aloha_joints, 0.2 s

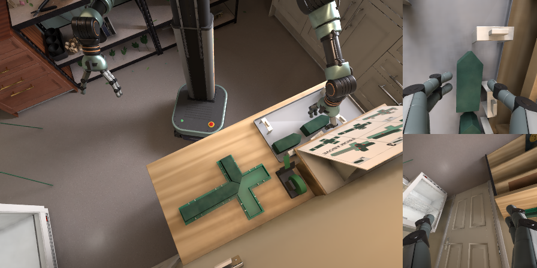R joints -27 17 133 8 -69 -86, 408 -272 246, 60 1 -80, -12 99 -8, 126, tips 0 -75 146, 12 74 147, -12 74 147. L joints -8 49 59 50 -55 -164, 324 657 63, 8 14 -99, 78 61 15, 63, tips 0 41 145, 12 -39 146, -12 -40 146. Torso joints 917. Base. Camera 792 263 943, -35 -13 -93, -17 98 -7
[-0.139, 0.854, 1.026, 0.878, -0.966, -2.861, 0.50, 0.000, 0.041, 0.145, 0.012, -0.039, 0.146, -0.012, -0.040, 0.146, -0.464, 0.298, 2.328, 0.147, -1.205, -1.498, 1.00, 0.000, -0.075, 0.146, 0.012, 0.074, 0.147, -0.012, 0.074, 0.147, 0.917, 0.000, 0.000, 0.000]

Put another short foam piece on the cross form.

[-0.097, 0.817, 0.960, 0.849, -0.944, -2.899, 0.48, 0.000, 0.038, 0.145, 0.012, -0.037, 0.146, -0.012, -0.038, 0.146, -0.464, 0.299, 2.328, 0.147, -1.204, -1.498, 1.00, 0.000, -0.075, 0.146, 0.012, 0.074, 0.147, -0.012, 0.074, 0.147, 0.917, 0.000, 0.000, 0.000]
